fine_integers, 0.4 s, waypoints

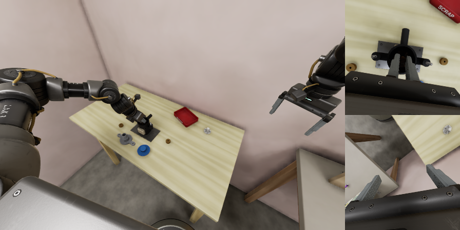R 559 -281 330, 0 0 -100, 64 77 0, 110. L 578 353 105, 41 -14 -90, -32 -95 0, 15. Base. Camera 130 25 675, 67 21 -71, 30 -95 0
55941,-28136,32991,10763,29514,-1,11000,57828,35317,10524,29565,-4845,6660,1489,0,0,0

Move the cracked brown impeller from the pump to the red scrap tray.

55813,-28177,33067,10761,29504,13,11000,57802,35349,14775,29562,-4827,6738,617,12,1,4
